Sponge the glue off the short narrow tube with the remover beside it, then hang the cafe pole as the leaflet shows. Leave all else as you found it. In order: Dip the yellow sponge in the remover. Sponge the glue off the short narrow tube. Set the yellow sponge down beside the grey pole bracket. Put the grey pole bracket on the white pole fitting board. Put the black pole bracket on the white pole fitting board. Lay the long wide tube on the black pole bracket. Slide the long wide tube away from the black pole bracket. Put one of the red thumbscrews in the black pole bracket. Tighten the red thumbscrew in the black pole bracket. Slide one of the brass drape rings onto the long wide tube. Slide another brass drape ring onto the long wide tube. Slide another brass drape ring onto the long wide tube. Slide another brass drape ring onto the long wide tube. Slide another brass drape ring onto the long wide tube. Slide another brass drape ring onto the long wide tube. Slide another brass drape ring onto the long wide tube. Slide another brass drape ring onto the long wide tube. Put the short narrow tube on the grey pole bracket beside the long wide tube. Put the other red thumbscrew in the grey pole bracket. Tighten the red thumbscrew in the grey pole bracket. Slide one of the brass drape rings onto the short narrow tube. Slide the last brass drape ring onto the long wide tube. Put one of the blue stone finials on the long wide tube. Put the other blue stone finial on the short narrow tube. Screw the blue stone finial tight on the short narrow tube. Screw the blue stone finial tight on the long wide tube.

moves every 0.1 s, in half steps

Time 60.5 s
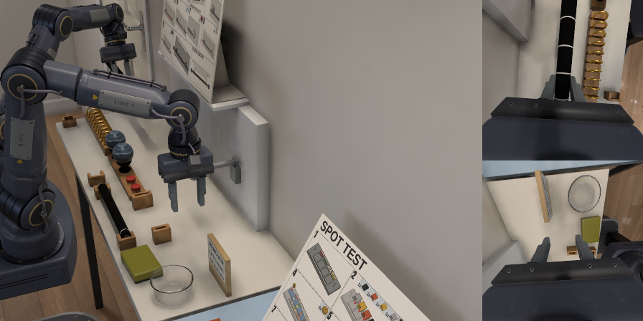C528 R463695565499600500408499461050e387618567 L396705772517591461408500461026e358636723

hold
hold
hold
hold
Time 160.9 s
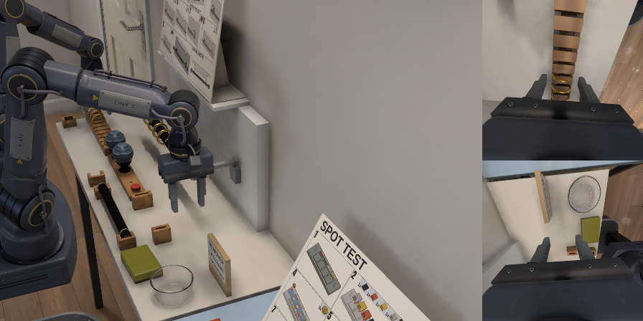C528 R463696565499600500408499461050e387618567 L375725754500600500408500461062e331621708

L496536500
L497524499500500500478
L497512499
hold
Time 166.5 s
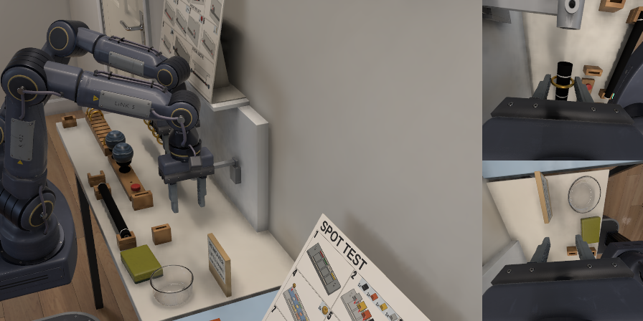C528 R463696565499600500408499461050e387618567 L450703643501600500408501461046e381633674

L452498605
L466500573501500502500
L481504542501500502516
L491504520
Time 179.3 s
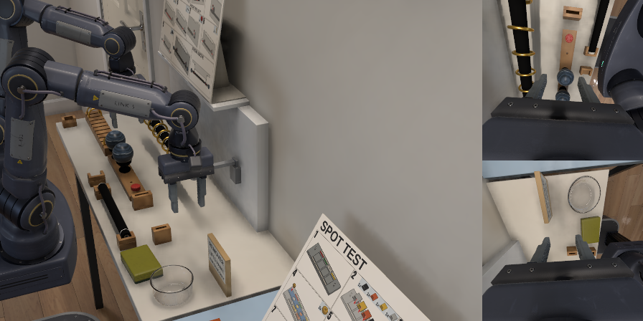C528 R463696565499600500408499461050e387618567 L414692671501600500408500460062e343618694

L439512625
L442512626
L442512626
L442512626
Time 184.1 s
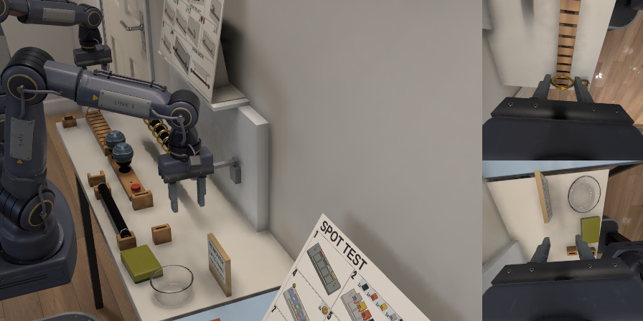C528 R463696565499600500408499461050e387618567 L379699750500600501408500461046e321619702

L564496375
L564500375
L566500372
L564500373
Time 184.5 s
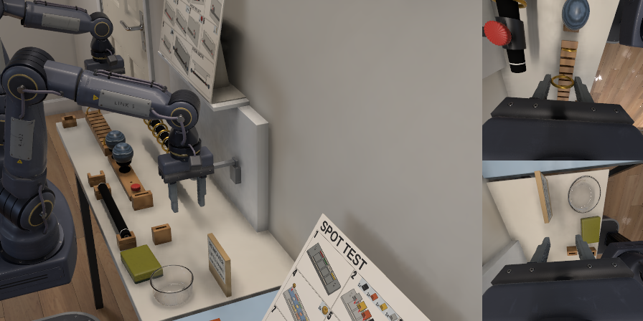C528 R463696565499600500408499461050e387618567 L393699724500600501408500461046e320619701

L563500374
L562502372
L561502370
L559504371
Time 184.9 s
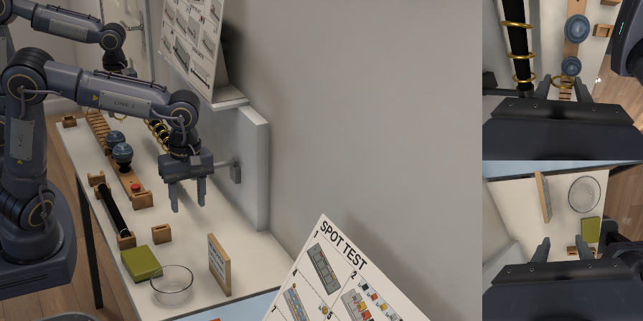C528 R463696565499600500408499461050e387618567 L406699697500600500408500461046e329618701

L558504370500500500500
L555506369
L555506369
L554506372
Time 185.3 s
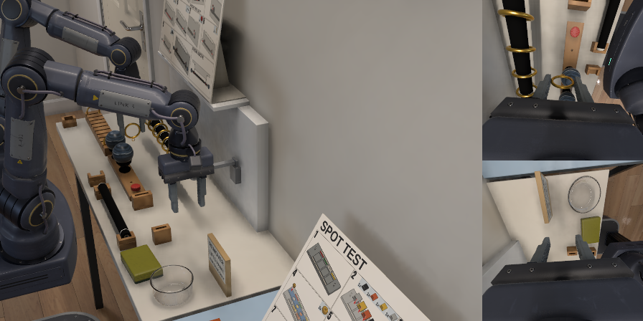C528 R463696565499600500408499461050e387618567 L419701669499600501408500461046e346618694

L553506373
L553506370
L555506369
L554506372
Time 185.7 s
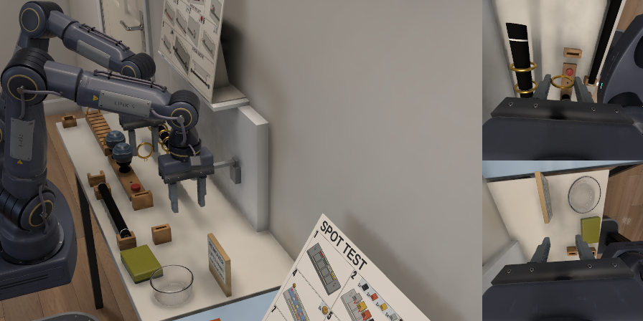C528 R463696565499600500408499461050e387618567 L429702644499600501408500461046e364622681

L556504378
L560504396
L565504427
L574502475
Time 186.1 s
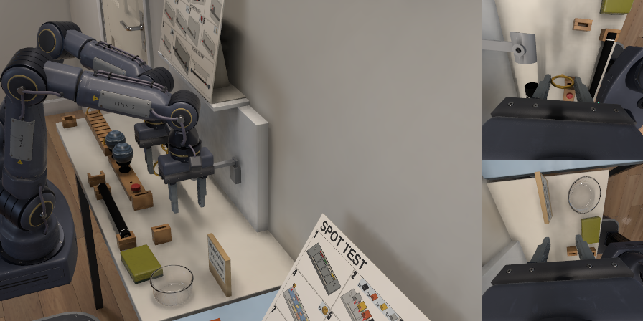C528 R463696565499600500408499461050e387618567 L444703621499600501408500461046e378631664

L580500511
L568500526
L546498521
L522498512
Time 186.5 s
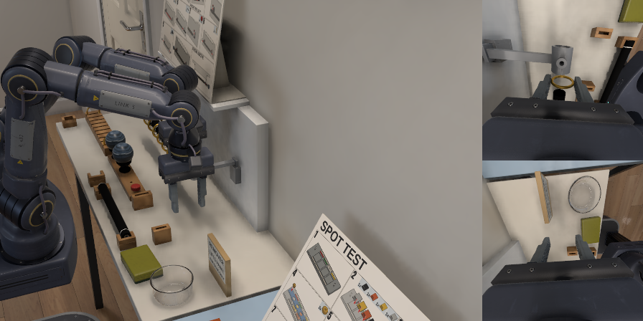C528 R463696565499600500408499461050e387618567 L457703625500600500408500461046e387639661

hold
hold
hold
hold
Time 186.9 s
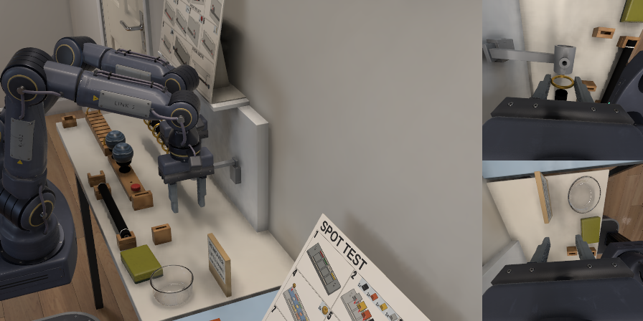C528 R463696565499600500408499461050e387618567 L458704626500600500408500461046e388640661

hold
L495498503
hold
hold
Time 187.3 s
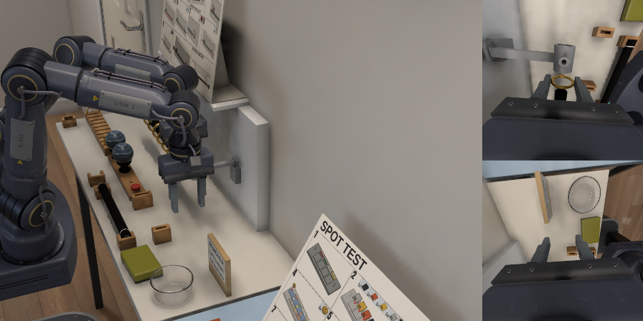C528 R463696565499600500408499461050e387618567 L457704626500600500408500461046e388639662

hold
L493498511
L489496524
L482496539501500502500
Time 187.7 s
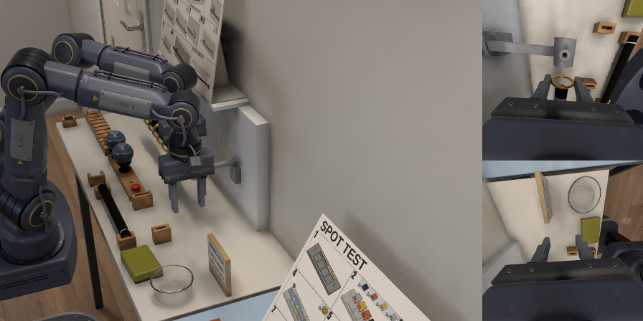C528 R463696565499600500408499461050e387618567 L456703629500600500408500461046e387638663

L479496549
L481500542503500501500
L487504525503500501516
L495504510
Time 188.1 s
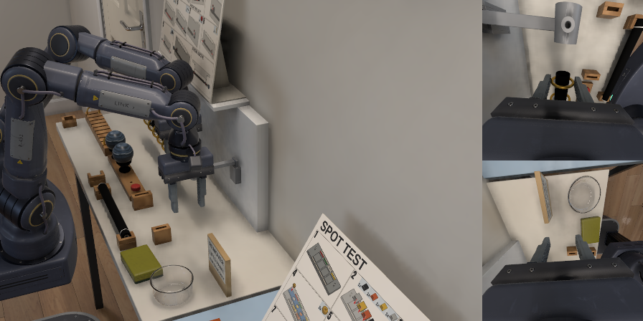C528 R463696565499600500408499461050e387618567 L453704636499600502408500461046e383634668

hold
hold
hold
hold
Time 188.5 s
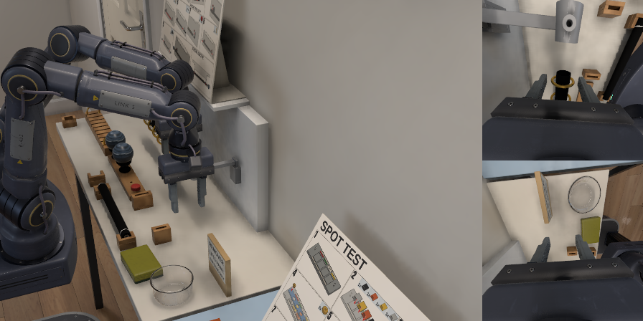C528 R463696565499600500408499461050e387618567 L453704636499600502408500461062e383634668

R483504511 L493500511499500498500
R465510519 L488500522496500498500
R435522536 L485500526
R411532551 L486502523497500499500
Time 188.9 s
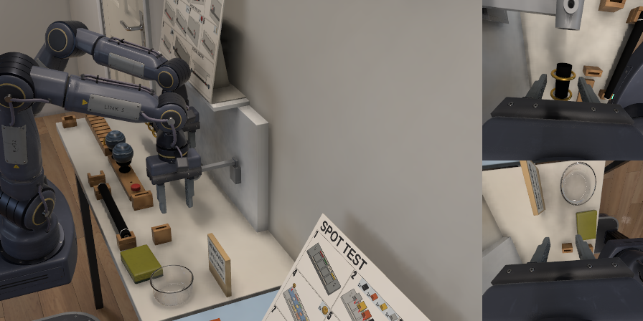C528 R453700570499600500408499461050e381618560 L451705640500600500408500461062e381632671

R396538560 L490502514
R390542562
R386546566 L499498503
R393548567500500500500
